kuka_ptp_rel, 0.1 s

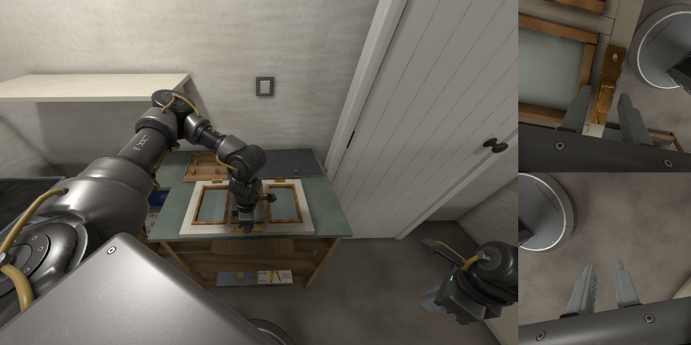R joints 106 43 -117 131 -70 -1 109, 405 -280 111, 0 0 -100, 92 -39 0, 22. L joints 95 34 -115 129 -71 -9 122, 390 237 54, -2 2 -100, -86 -50 1, 34. Torso joints 801. Base. Head 29 43. Camera 123 40 622, 64 35 -68, 48 -88 0

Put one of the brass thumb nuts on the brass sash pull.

R: PTP_REL {A1 0.19, A2 0.02, A3 0.06, A4 0.03, A5 -0.07, A6 0.23, A7 0.02}
L: PTP_REL {A1 2.89, A2 1.18, A3 -1.89, A4 -1.26, A5 1.43, A6 2.17, A7 -2.79}
SET_torso({t1 -1.5})
